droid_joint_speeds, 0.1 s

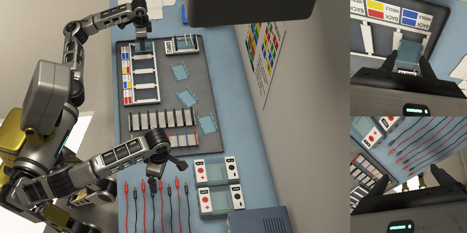R joints 136 1 -124 49 -36 101 -141, 489 -44 243, 0 0 -100, 0 -100 0, 110. L joints 82 114 -65 88 -87 108 -3, 189 632 80, 0 0 -100, -36 93 0, 57. Torso joints 241. Base. Camera 728 -671 1559, -16 54 -83, 96 29 0

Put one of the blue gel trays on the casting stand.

[0.01, -0.02, 0.00, -0.06, 0.01, 0.04, -0.02, 0.00, -0.28, 0.16, 0.02, 0.04, 0.16, -0.23, -0.07, 0.51, -0.013, 0.000, 0.000, 0.00]
